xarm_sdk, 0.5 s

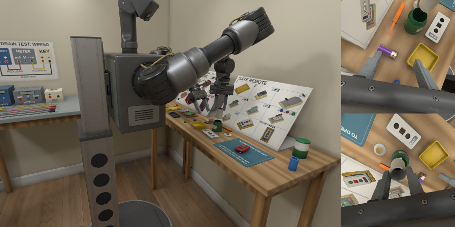R 483 -73 131, 0 -1 -100, -71 70 0, 32. L 484 62 75, 15 -54 -83, -96 -27 0, 66. Base. Camera -163 -807 412, 42 85 -32, 90 -44 2
right.set_servo_cartesian([483.3, -73.5, 130.7, -179.9, -0.5, -134.4])
right.set_gripper_position(246)
left.set_servo_cartesian([484.5, 62.2, 75.4, -180.0, -34.3, -74.6])
left.set_gripper_position(509)
base.move(0.0, 0.0, 0.0)

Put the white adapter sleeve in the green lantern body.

right.set_servo_cartesian([484.6, -64.1, 119.5, -179.9, -0.2, -134.4])
right.set_gripper_position(199)
left.set_servo_cartesian([484.4, 61.7, 75.4, -180.0, -34.3, -74.6])
